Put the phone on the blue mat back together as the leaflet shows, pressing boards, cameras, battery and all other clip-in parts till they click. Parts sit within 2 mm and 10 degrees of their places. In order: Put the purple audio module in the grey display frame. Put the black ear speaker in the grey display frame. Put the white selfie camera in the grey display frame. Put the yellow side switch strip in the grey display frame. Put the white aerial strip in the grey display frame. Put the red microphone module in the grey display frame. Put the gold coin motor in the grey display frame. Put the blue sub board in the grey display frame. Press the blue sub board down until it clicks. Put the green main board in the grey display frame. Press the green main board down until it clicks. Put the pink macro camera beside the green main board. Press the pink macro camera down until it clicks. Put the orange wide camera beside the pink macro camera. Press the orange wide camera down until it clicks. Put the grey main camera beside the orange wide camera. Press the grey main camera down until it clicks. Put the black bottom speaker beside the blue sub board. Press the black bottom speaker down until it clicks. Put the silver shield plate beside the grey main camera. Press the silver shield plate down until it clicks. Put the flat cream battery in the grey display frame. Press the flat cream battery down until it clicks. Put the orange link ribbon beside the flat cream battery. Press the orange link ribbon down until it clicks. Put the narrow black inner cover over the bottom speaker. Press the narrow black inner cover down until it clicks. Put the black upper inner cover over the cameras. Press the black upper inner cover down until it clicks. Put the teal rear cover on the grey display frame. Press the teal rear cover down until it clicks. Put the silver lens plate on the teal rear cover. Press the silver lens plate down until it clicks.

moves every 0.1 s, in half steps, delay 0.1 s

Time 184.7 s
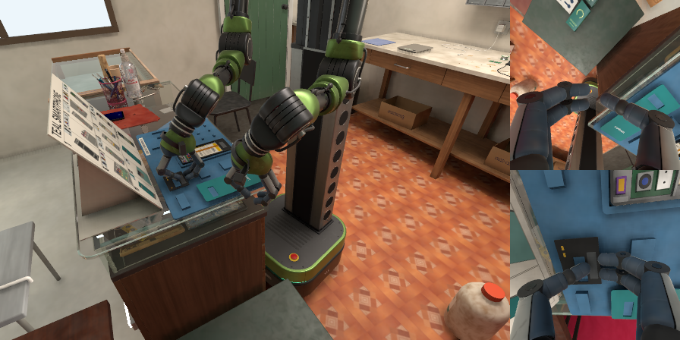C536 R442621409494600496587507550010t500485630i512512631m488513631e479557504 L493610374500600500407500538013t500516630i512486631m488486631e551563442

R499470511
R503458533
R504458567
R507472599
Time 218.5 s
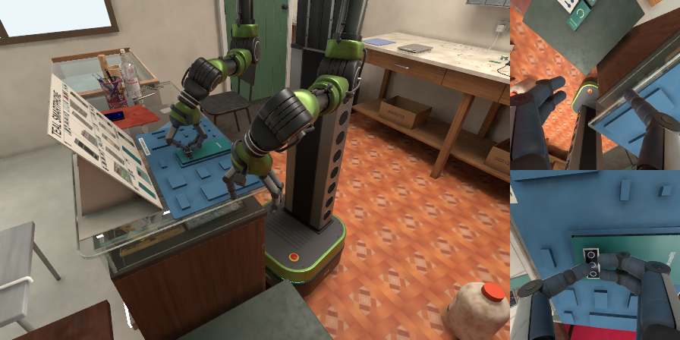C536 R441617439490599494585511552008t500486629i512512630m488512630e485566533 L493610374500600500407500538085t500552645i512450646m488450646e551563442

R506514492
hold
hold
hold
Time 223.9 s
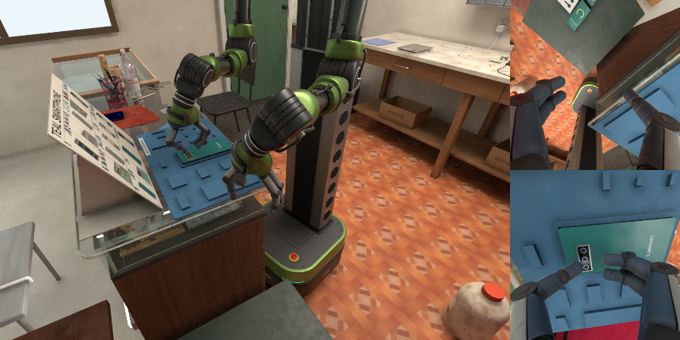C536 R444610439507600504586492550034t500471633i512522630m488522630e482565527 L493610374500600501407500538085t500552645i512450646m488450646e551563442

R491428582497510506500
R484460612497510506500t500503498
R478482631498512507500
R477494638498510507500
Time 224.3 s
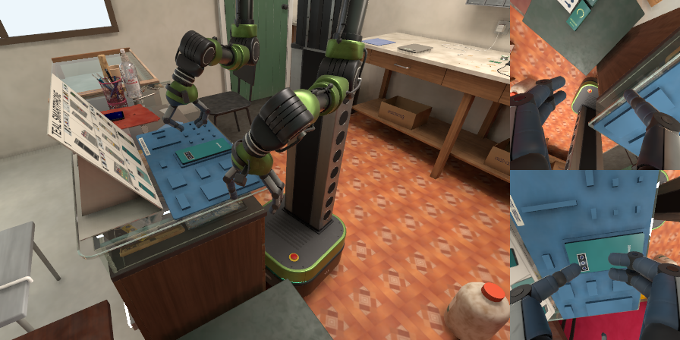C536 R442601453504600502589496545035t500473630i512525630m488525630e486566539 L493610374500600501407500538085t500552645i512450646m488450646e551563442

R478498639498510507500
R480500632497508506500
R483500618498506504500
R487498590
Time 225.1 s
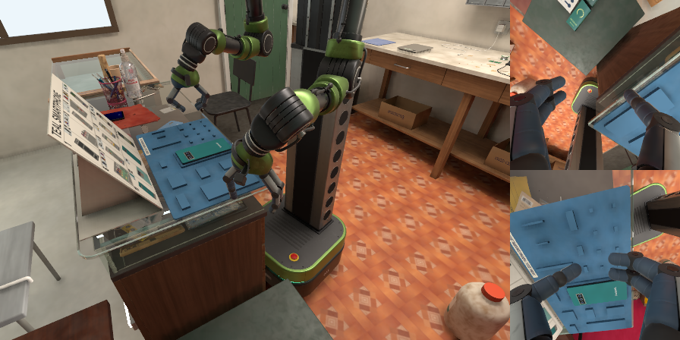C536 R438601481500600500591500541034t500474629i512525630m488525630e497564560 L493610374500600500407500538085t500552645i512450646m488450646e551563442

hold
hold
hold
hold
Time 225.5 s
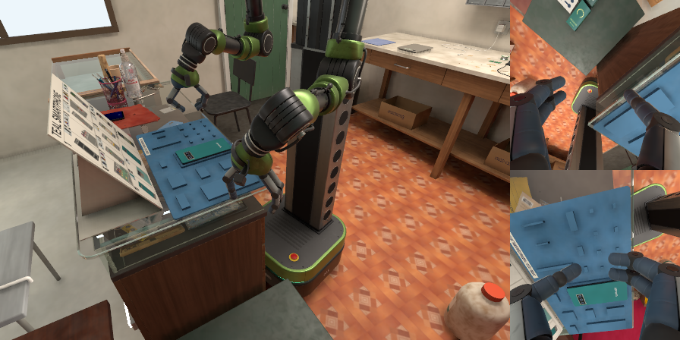C536 R438601481500600500591500541034t500474629i512525630m488525630e497564560 L493610374500600500407500538085t500552645i512450646m488450646e551563442

hold
hold
hold
hold
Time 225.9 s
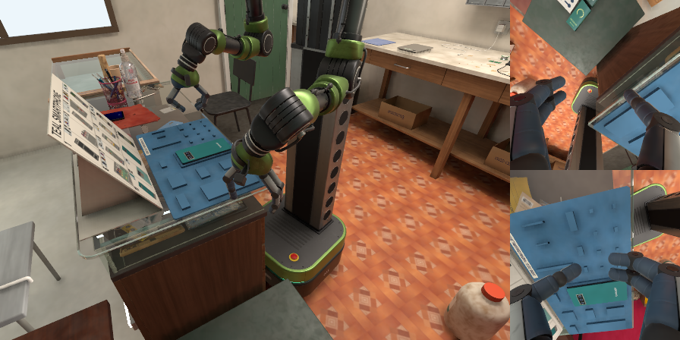C536 R438601481500600500591500541034t500474629i512525630m488525630e497564560 L493610374500600500407500538085t500552645i512450646m488450646e551563442

done
